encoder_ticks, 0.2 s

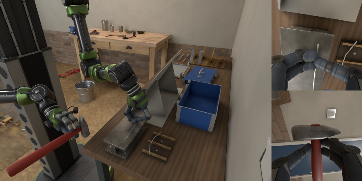R joints -36 -39 127 -50 -58 63, 412 -197 157, 97 -22 10, -8 9 99, 14, tips 0 -17 145, 12 14 146, -12 14 146. L joints -27 8 103 -20 -77 -151, 530 35 67, -1 0 -100, 100 7 -1, 0, tips 0 4 127, 12 -7 130, -12 -7 130. Torso joints 677. Base. Camera 802 -466 551, -42 76 -50, 88 48 -2
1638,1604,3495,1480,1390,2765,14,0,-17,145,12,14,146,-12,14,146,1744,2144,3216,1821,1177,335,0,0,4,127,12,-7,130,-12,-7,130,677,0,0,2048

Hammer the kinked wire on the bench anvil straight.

1706,1575,3509,1482,1430,2755,0,0,9,132,12,-11,133,-12,-8,135,1746,2140,3205,1823,1196,340,0,0,-11,115,12,7,121,-12,7,121,677,0,0,2048
